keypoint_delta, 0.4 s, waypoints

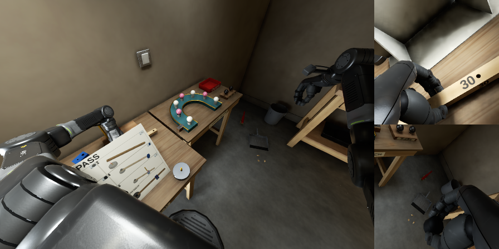R 517 343 464, 10 99 -9, 19 7 98, 22, tips 15 27 124, 24 63 125, 6 65 125, -10 42 56, -22 42 51. L -384 623 376, -7 100 -5, -65 0 76, 18, tips 15 -30 124, 23 -64 125, 6 -64 125, -10 -40 61, -21 -39 55. Base. Head 25 47. Camera 656, 0 73 68, 100 0 0

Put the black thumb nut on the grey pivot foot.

R500500500503501514497498485t504532487i497483494m500485494r500500500l500500500 L500471500510501488491501511t502476491i499512496m499512495r500499498l500499497 B500500500
